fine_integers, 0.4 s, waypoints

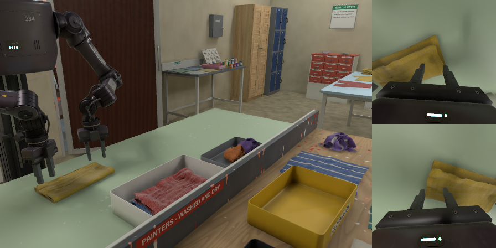R 370 -100 74, 10 1 -100, -39 92 -3, 46. L 357 115 73, 10 -1 -99, 39 92 3, 46. Base. Camera 1314 -481 562, -60 74 -31, 78 63 0
36997,-9964,7403,-6117,29808,-100,4599,35682,11527,7308,6126,29798,181,4634,0,0,0

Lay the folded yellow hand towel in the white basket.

38004,-9780,6562,-12,31386,1907,4599,36614,11476,6436,31,31397,-1806,4634,-8,0,-4
